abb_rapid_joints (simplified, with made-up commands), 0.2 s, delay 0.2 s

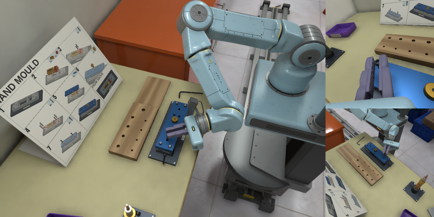R joints -13 74 62 130 58 -127 171, 417 422 835, 85 51 -14, 51 -86 -1, 8. Torso joints 428. Camera 289 852 1520, 21 -58 -79, -95 -33 -1
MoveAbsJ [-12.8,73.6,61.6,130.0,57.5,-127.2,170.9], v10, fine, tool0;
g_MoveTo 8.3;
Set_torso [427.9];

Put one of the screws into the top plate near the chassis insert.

MoveAbsJ [-11.9,75.3,62.6,129.8,56.6,-127.1,168.7], v40, fine, tool0;
g_MoveTo 0.3;
Set_torso [429.3];
